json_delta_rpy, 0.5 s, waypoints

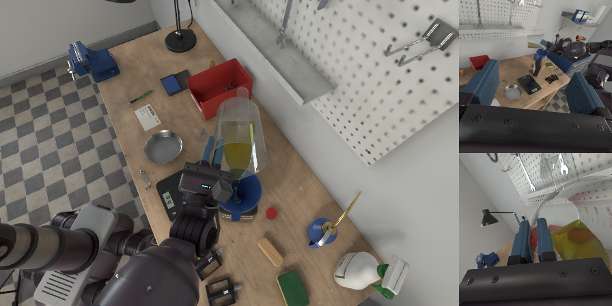R 380 -619 413, 98 6 19, 12 -95 -30, 10. L 446 83 670, 8 -99 -7, -99 -9 10, 94. Camera 188 -722 814, 41 15 -90, 28 -96 -4

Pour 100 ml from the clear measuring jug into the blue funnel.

{"right": {"position": {"x": -1.8, "y": -0.9, "z": 1.1}, "rotation": {"roll": 0.5, "pitch": -1.5, "yaw": 0.0}, "grip": 0.00}, "left": {"position": {"x": -0.4, "y": 0.2, "z": 0.2}}}
